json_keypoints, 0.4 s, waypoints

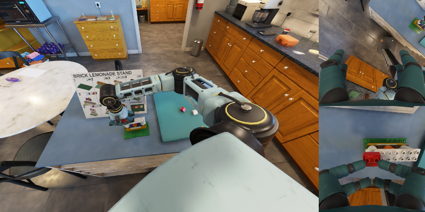R 451 -91 121, 0 0 -100, -51 -86 0, 20, tips 19 -18 109, 19 18 110, -19 10 105, -19 -9 105. L 354 355 565, 0 0 -100, 0 -100 0, 112, tips 19 66 131, 19 -66 131, -19 -66 131, -19 66 131. Base. Head -41 52. Camera 109 -48 645, 46 -40 -79, -66 -75 0
{"right": {"points": [451.8, -90.5, 241.1, 461.5, -73.8, 121.1, 441.2, -107.9, 121.2], "thumb": [18.6, -18.0, 109.1], "index": [18.6, 17.9, 109.6], "middle": [-18.6, 9.8, 104.7], "ring": [-18.6, -9.4, 104.8]}, "left": {"points": [354.6, 354.7, 684.6, 354.4, 288.7, 564.7, 354.4, 420.4, 564.6], "thumb": [18.6, 66.1, 131.1], "index": [18.6, -66.1, 131.0], "middle": [-18.6, -66.1, 131.0], "ring": [-18.6, 66.1, 131.1]}, "base": [0.0, 0.0, 0.000], "head": [-0.722, 0.915]}

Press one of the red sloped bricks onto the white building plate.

{"right": {"points": [452.0, -92.6, 232.9, 458.0, -82.1, 112.8, 445.3, -103.7, 112.9], "thumb": [18.5, -12.8, 106.1], "index": [18.6, 7.9, 102.6], "middle": [-18.6, 9.6, 104.5], "ring": [-18.6, -9.2, 104.6]}, "left": {"points": [354.8, 355.2, 684.5, 354.6, 289.1, 564.6, 354.5, 420.8, 564.4]}, "base": [0.3, 0.1, -0.001], "head": [-0.719, 0.915]}
